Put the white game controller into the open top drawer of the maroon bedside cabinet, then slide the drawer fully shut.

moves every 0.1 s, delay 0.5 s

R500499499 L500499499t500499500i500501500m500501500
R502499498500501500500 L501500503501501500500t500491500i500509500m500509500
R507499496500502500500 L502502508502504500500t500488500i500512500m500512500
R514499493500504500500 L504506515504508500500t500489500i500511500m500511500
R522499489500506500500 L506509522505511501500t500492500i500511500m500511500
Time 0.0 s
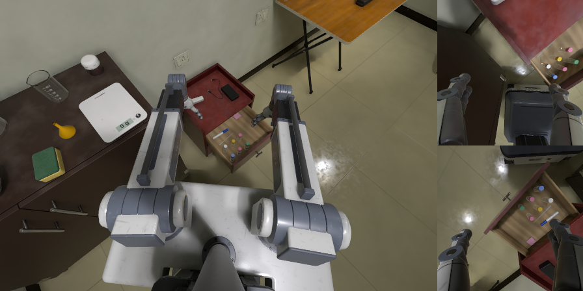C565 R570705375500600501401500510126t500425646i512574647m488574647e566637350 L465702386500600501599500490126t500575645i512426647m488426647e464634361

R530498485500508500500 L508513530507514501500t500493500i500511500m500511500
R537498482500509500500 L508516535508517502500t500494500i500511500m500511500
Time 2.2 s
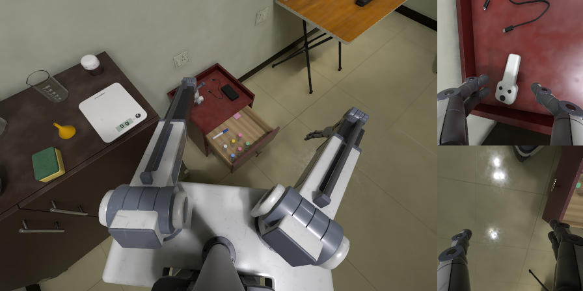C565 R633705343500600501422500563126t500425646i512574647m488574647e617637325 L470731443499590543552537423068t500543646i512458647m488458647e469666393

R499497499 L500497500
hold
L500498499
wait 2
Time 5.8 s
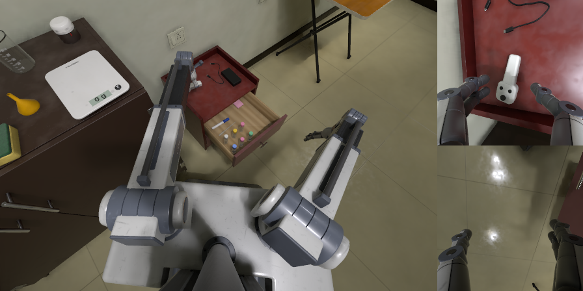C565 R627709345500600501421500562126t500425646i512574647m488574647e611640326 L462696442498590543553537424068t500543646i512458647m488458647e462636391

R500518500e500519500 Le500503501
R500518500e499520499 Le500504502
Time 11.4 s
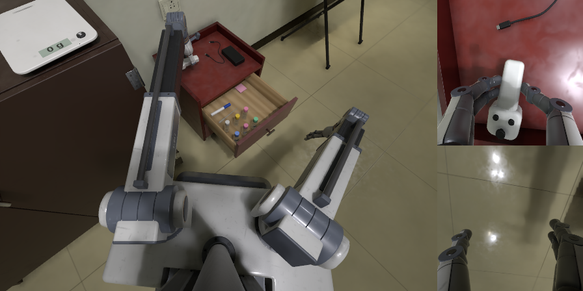C565 R629708349500600500421500562126t500425646i512574647m488574647e613640330 L464670453505596529553522418029t500524645i512479645m488476646e461613410

L508499496500502501500
L518499492500504501500
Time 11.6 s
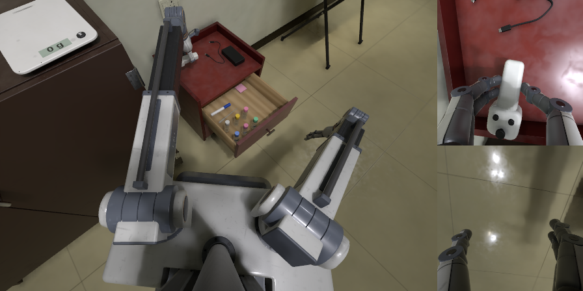C565 R629708349500600501421500562126t500425646i512574647m488574647e613640330 L464665452506596529553522418029t500524645i512479645m488476646e460608409

L531500487499507501500
L540501483499509500500
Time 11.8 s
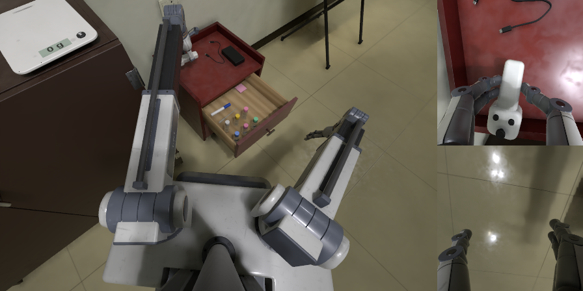C565 R629708349500600501421500562126t500425646i512574647m488574647e613640330 L464664452505596529553522418029t500524645i512479645m488476646e460607409

L548502480499511500500
L552502478499512500500
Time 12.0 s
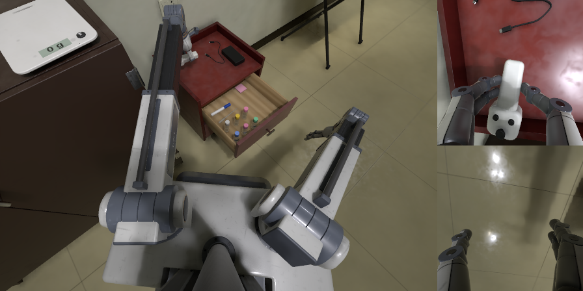C565 R629708349500600500421500562126t500425646i512574647m488574647e613640330 L464664452505596529553522418029t500524645i512479646m488476646e460607409

L553501478499513500500
L553501478500513500500
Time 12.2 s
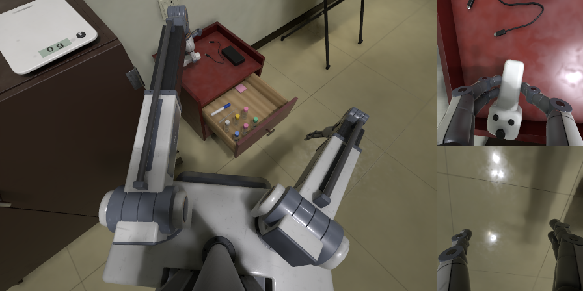C565 R629708349500600501421500562126t500425646i512574647m488574647e613640330 L471665449506596528549522415029t500524645i512479646m488476646e466607407

L553502478500512500500
L553502478499512500500
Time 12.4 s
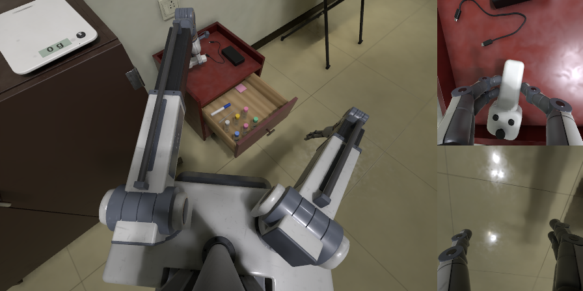C565 R629708349500600500421500562126t500425646i512574647m488574647e613640330 L478665446508596527544521413029t500524645i512479646m488476646e469607406

L553502478499512500500
L553502478500513500500
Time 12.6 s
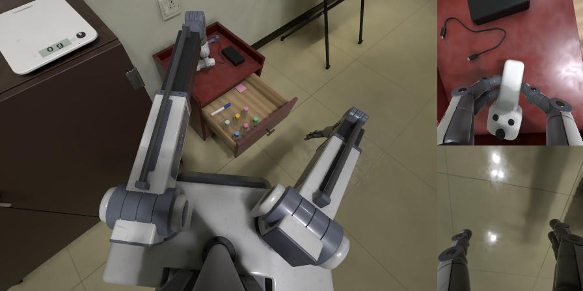C565 R629708349500600500421500562126t500425646i512574647m488574647e613640330 L488666442510596526536521409029t500524645i512479646m488476646e477608402

L553502478500513499500
L552502478500512499500
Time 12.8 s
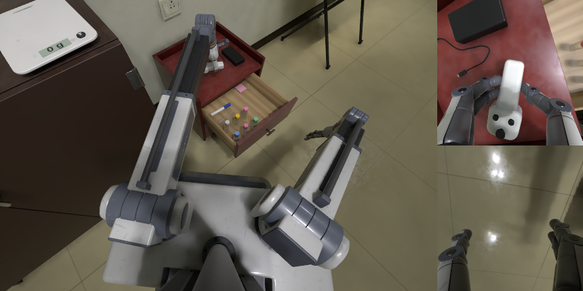C565 R629708349500600500421500562126t500425646i512574647m488574647e613640330 L499667438512596525528521406029t500524645i512479646m488476646e485608399

L552503478500512499500
L552504478501512500500
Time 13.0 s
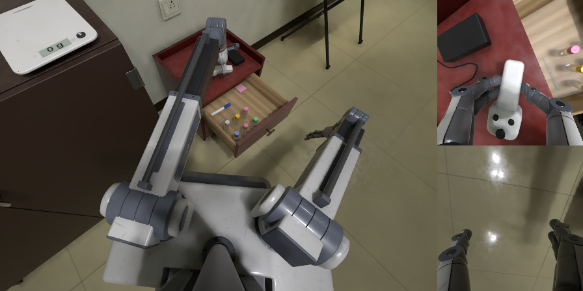C565 R629708349500600500421500562126t500425646i512574647m488574647e613640330 L510667433513596523520520404029t500524645i512479646m488476646e493609395

L551510479501512499500
L549517479501512499500
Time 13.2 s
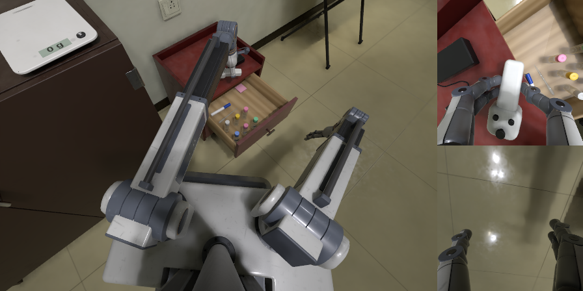C565 R629708349500600501421500562126t500425646i512574647m488574647e613640330 L521668429515596522511521403029t500524645i512479646m488476646e501610392

L542529482500510499500
L535538485500508499500
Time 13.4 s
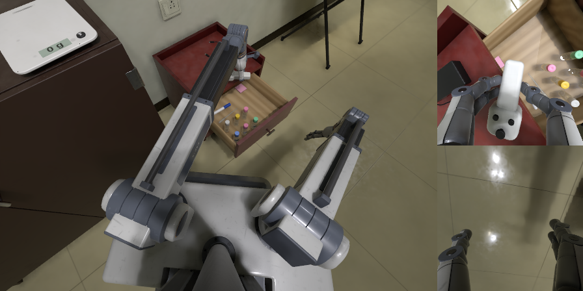C565 R629708349500600501421500562126t500425646i512574647m488574647e613640330 L532669424518596521503520402029t500524645i512479646m488476646e509610389

L524547490501506499500
L515551493501504500500
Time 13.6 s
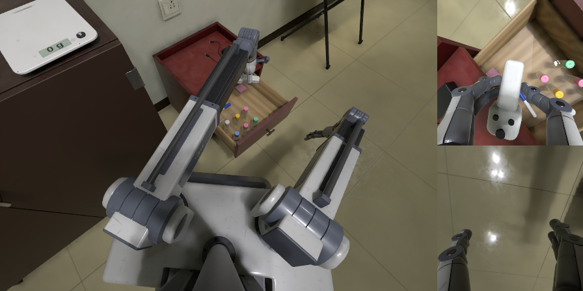C565 R629708349500600501421500562126t500425646i512574647m488574647e613640330 L543670420519596520495521402029t500524645i512479646m488476646e517611386

L507554496
L502553498
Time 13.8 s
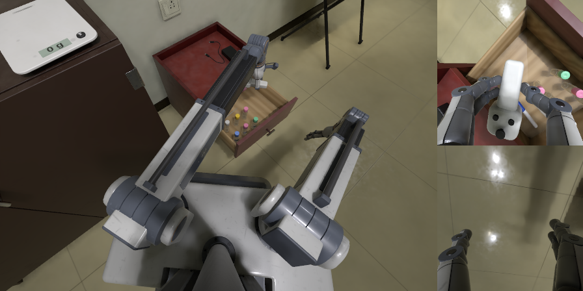C565 R629708349500600501421500562126t500425646i512574647m488574647e613640330 L553675416522596518486522403029t500524645i512479646m488476646e525614383

L499546499
L499536500
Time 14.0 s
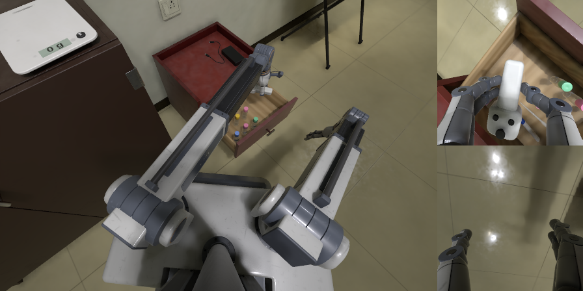C565 R629708349500600501421500562126t500425646i512574647m488574647e613640330 L560686413523596517481522404029t500524645i512479646m488476646e533626381

L500525500
L499517499
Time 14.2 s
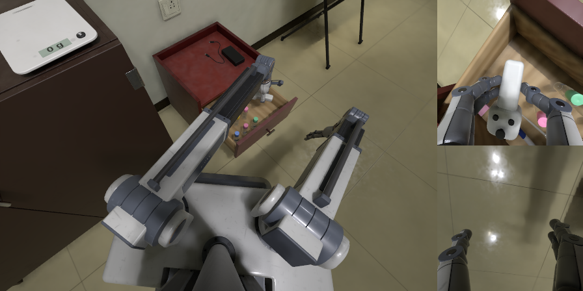C565 R629708349500600501421500562126t500425646i512574647m488574647e613640330 L562695412523596517479522405029t500524645i512479646m488476646e534630381

L499512499
L499510499
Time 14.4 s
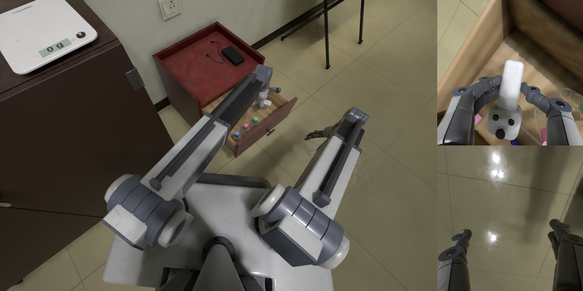C565 R629708349500600501421500562126t500425646i512574647m488574647e613640330 L562706412523596517479522405029t500524645i512479646m488476646e535640381

L500506500
hold
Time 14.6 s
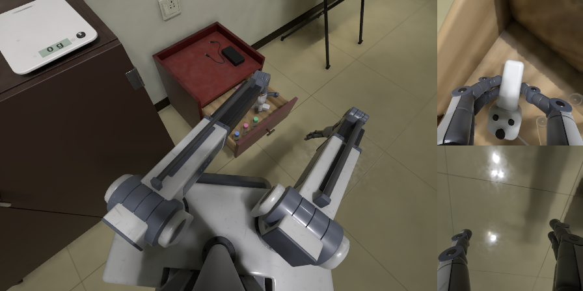C565 R629708349500600501421500562126t500425646i512574647m488574647e613640330 L562713412523596517479522405029t500524645i512479646m488476646e535647381

hold
Lt500486495i500510497m500512496
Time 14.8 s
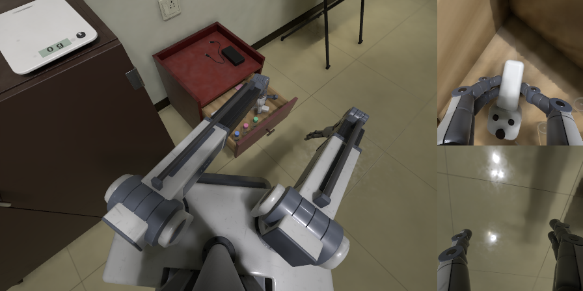C565 R629708349500600501421500562126t500425646i512574647m488574647e613640330 L562717412523596517479522405029t500524645i512479646m488476646e535651381

Lt500501500i500501500m500501500
Lt500502500i500499500m500499500
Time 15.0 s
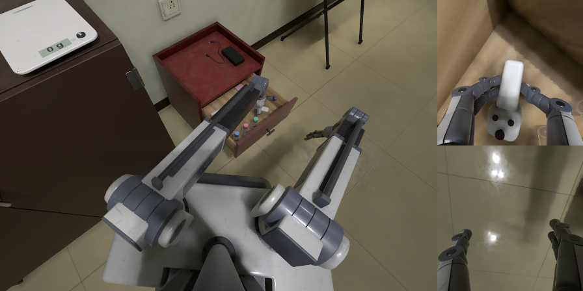C565 R629708349500600501421500562126t500425646i512574647m488574647e613640330 L562718412523596517479522405029t500523645i512479646m488476646e534653381

Lt500503500i500498500m500498500
Lt500504501i500497500m500497500
Lt500508501i500492500m500494500
Lt500511502i500491500m500494500
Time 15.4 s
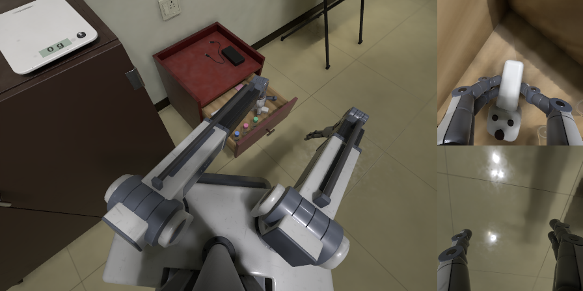C565 R629708349500600501421500562126t500425646i512574647m488574647e613640330 L562718412523596517479522405029t500523644i512478646m488476646e535653381

Lt500513502i500494500m500497500
Lt500514502
Lt500514502
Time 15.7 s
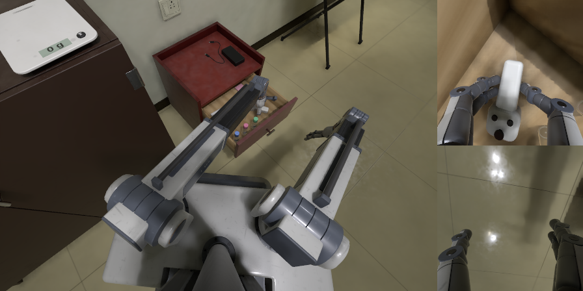C565 R629708349500600501421500562126t500425646i512574647m488574647e613640330 L562718412523596517479522405033t500524644i512476646m488473647e535653381

L500497499t500514502
L500490499t500514502
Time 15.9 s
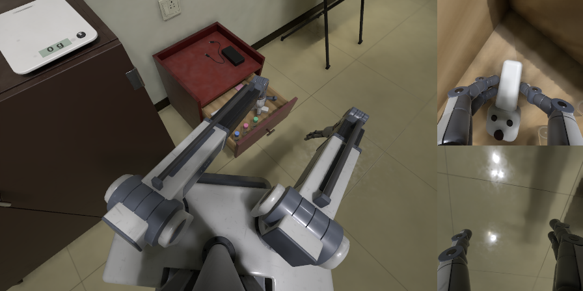C565 R629708349500600501421500562126t500425646i512574647m488574647e613640330 L562718412523596517479522405037t500525644i512472646m488470647e535653381

L500476499501502501500t500512502
L500460499502504503500t500500501
